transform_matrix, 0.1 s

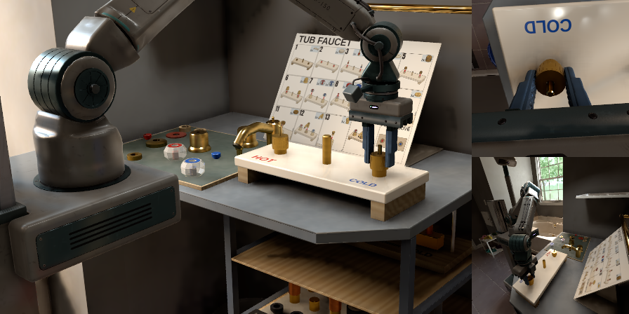R 530 -300 94, 1 0 -100, -2 100 0, 34. Base. Camera -558 -961 496, 69 66 -30, 68 -73 -4
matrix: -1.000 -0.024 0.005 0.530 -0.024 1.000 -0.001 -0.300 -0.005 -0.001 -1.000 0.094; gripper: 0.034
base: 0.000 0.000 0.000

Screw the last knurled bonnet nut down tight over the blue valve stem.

matrix: -1.000 -0.001 0.000 0.531 -0.001 1.000 0.002 -0.300 0.000 0.002 -1.000 0.093; gripper: 0.000
